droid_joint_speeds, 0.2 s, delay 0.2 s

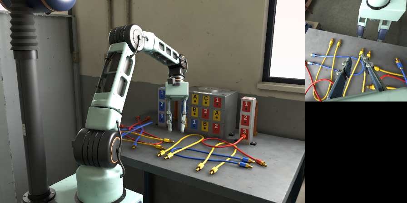R joints -18 30 -17 83 -6 94 152, 447 -13 115, -44 -26 -86, -49 87 -1, 34. Torso joints 247. Base. Camera -515 -555 474, 81 55 -23, 56 -83 0

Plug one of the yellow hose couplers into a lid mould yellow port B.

[-0.01, 0.00, -0.10, 0.18, 0.31, -0.06, 0.53, 0.76, 0.000, 0.000, 0.000, 0.00]
